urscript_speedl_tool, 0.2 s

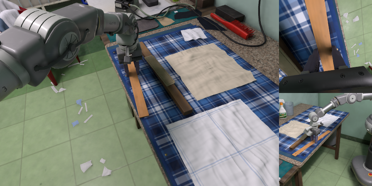R -82 532 617, 0 100 0, -98 0 -20, 35. Camera 544, -7 73 68, 100 9 0

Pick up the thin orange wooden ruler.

speedl(in_tool([0.015, -0.016, -0.078, 0.00, 0.00, -0.02]), a=5)
rq_move(254)
